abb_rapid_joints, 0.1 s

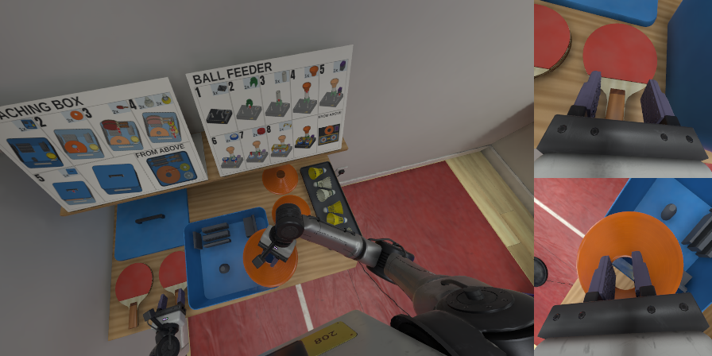R joints 5 22 -44 125 55 -100 114, 227 -34 1075, -36 44 -82, 78 63 0, 26. L joints -8 56 -72 92 -75 -51 -45, 230 360 873, 84 -7 -53, -8 -100 0, 56. Torso joints 618. Base. Head -21 67. Camera 215 -21 1743, 37 -14 -92, -35 -94 0
T_ROB_R: MoveAbsJ [4.9,22.2,-44.1,125.2,55.2,-99.9,114.0], vmax, fine, tool0;
T_ROB_R: g_MoveTo 25.6;
T_ROB_L: MoveAbsJ [-7.6,56.3,-71.9,92.4,-74.8,-50.5,-44.7], vmax, fine, tool0;
T_ROB_L: g_MoveTo 56.0;
Set_torso [618.1];
Set_base [0.0,0.0,0.0];
Set_head [-20.5,66.6];

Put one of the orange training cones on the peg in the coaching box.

T_ROB_R: MoveAbsJ [8.4,13.7,-48.7,118.3,50.8,-99.6,115.8], vmax, fine, tool0;
T_ROB_R: g_MoveTo 27.8;
T_ROB_L: MoveAbsJ [-7.6,56.3,-72.0,92.3,-74.8,-50.4,-44.6], vmax, fine, tool0;
